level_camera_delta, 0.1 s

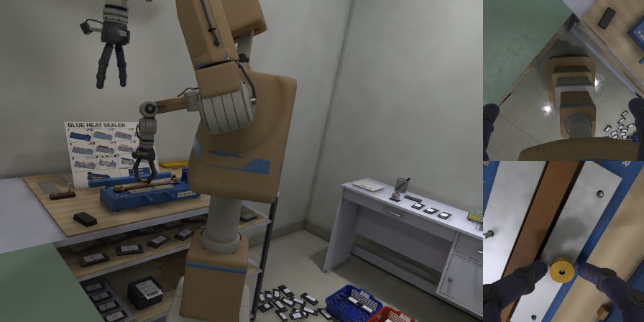R -353 509 1385, 0 100 0, -92 0 38, 30, tips 0 -24 146, 0 22 146. L -329 76 898, 0 100 0, 3 0 100, 126, tips 0 75 146, 0 -74 147. Base. Camera 600, 4 25 97, 99 -15 0

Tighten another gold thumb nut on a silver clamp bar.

R500499499500500500507t500497501i500505500 L500500500500500500500 B500500500
